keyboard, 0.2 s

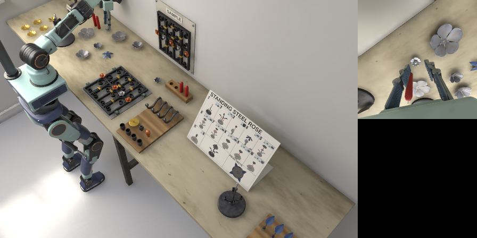R -487 1409 1877, -13 99 -8, 44 -1 -90, 48. Base. Camera 1468, 0 80 60, 100 0 0

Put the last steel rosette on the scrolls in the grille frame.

> a1 f5 w2
